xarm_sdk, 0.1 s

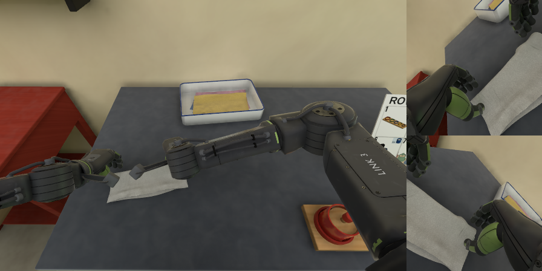R 422 97 47, 9 3 -100, 94 32 9, 37, tips 15 21 125, 21 73 125, 4 73 125, -13 73 122, -28 75 109. L 386 278 43, 9 0 -100, -100 5 -9, 37, tips 15 -21 124, 21 -72 125, 4 -73 126, -13 -73 121, -28 -75 109. Base. Head 0 50. Camera 99 2 570, 64 0 -77, 0 -100 0
right.set_servo_cartesian([422.1, 96.8, 47.0, 174.8, 0.1, 108.9])
right.set_gripper_position(325)
right.move_thumb(14.7, 21.0, 124.6)
right.move_index(21.0, 72.8, 125.1)
right.move_middle(4.1, 72.7, 125.4)
right.move_ring(-12.8, 73.3, 122.1)
right.move_little(-27.8, 75.4, 109.1)
left.set_servo_cartesian([386.0, 278.2, 43.5, -175.0, 0.1, -92.6])
left.set_gripper_position(323)
left.move_thumb(14.9, -21.2, 124.0)
left.move_index(20.8, -72.4, 125.4)
left.move_middle(3.8, -73.0, 125.6)
left.move_ring(-12.6, -73.1, 121.4)
left.move_little(-27.5, -75.4, 109.1)
base.move(0.0, 0.0, 0.0)
head.move(0.0, 50.0)

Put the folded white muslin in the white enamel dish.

right.set_servo_cartesian([428.4, 98.6, 46.8, 176.9, -0.1, 110.4])
right.set_gripper_position(324)
right.move_thumb(15.1, 20.3, 124.0)
right.move_index(21.1, 73.0, 125.1)
right.move_middle(4.2, 72.5, 125.9)
right.move_ring(-12.7, 73.4, 122.0)
right.move_little(-27.0, 75.6, 109.0)
left.set_servo_cartesian([389.3, 282.1, 43.2, -177.1, 0.0, -91.2])
left.set_gripper_position(327)
left.move_thumb(14.5, -21.2, 124.3)
left.move_index(20.8, -72.3, 125.0)
left.move_middle(3.8, -72.8, 126.1)
left.move_ring(-12.6, -73.0, 121.4)
left.move_little(-27.5, -75.6, 109.1)
